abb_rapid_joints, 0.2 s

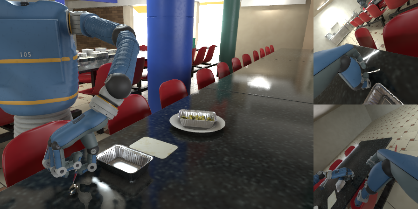R joints 120 44 39 125 -5 27 13, 656 -54 1016, 12 87 -48, 96 -22 -16, 154, tips 26 -17 196, 37 167 199, 7 168 200, -22 168 194. L joints 82 33 75 45 142 52 94, 862 302 784, 14 -4 -99, -27 96 -7, 8, tips 30 -51 176, 32 -99 178, 11 -70 120, -18 -65 107. Torso joints 251. Camera 1534 434 1228, -93 18 -31, 19 98 0
T_ROB_R: MoveAbsJ [120.2,43.8,38.9,125.0,-4.5,26.9,13.0], vmax, fine, tool0;
T_ROB_R: g_MoveTo 153.6;
T_ROB_R: Set_thumb [26.3,-17.3,196.4];
T_ROB_R: Set_index [37.1,167.0,198.5];
T_ROB_R: Set_middle [7.0,167.8,199.6];
T_ROB_R: Set_ring [-22.1,168.4,193.7];
T_ROB_L: MoveAbsJ [82.2,32.8,75.1,45.3,141.7,52.5,94.4], vmax, fine, tool0;
T_ROB_L: g_MoveTo 7.7;
T_ROB_L: Set_thumb [29.8,-51.0,175.6];
T_ROB_L: Set_index [32.1,-99.3,178.3];
T_ROB_L: Set_middle [10.8,-70.0,119.6];
T_ROB_L: Set_ring [-18.2,-64.6,106.7];
Set_torso [251.4];

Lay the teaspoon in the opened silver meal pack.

T_ROB_L: MoveAbsJ [81.8,32.6,75.2,44.9,141.8,52.4,94.0], vmax, fine, tool0;
T_ROB_L: g_MoveTo 7.1;
T_ROB_L: Set_thumb [29.7,-50.8,175.3];
T_ROB_L: Set_index [32.1,-99.4,178.2];
T_ROB_L: Set_middle [10.8,-70.0,119.7];
T_ROB_L: Set_ring [-18.2,-64.6,106.8];
